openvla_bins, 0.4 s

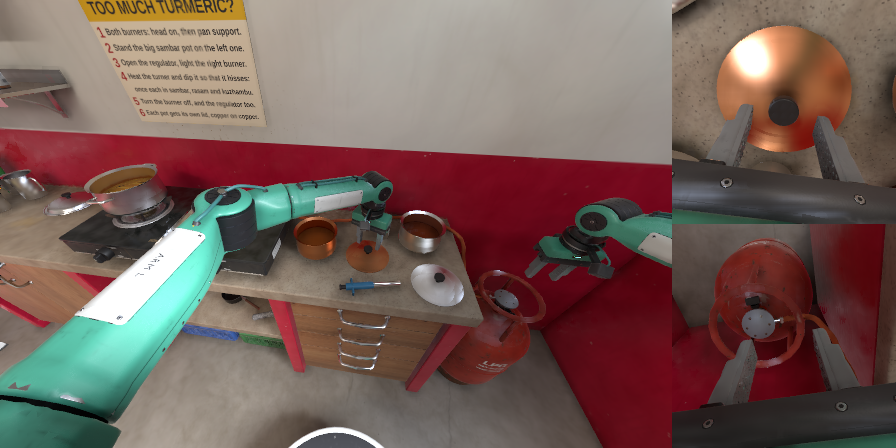R 558 135 605, 1 71 70, -99 -10 12, 51. L 108 61 738, 1 77 64, -86 -32 40, 54. Base. Head -1 40. Camera 1371, 0 -76 -65

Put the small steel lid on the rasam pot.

63 98 99 124 128 129 150 129 143 143 128 129 127 125 128 128 128 128 128
